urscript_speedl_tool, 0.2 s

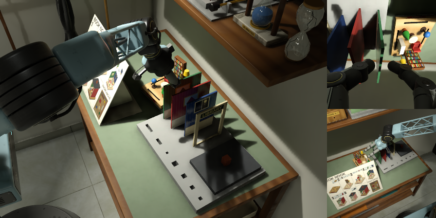R 26 740 880, 33 89 32, -54 -9 84, 24, tips 0 -25 176, 30 122 160, 0 22 178, -30 121 160. Base. Camera 973, 0 71 70, 100 0 0

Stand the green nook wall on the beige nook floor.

speedl(in_tool([-0.012, -0.013, 0.087, 0.00, 0.00, 0.00]), a=5)
rq_move(230)
set_thumb([0.000, 0.008, 0.000])
set_index([0.000, 0.000, 0.000])
set_middle([0.000, -0.008, 0.000])
set_ring([0.000, 0.000, 0.000])
set_base([0.000, 0.000, 0.00])
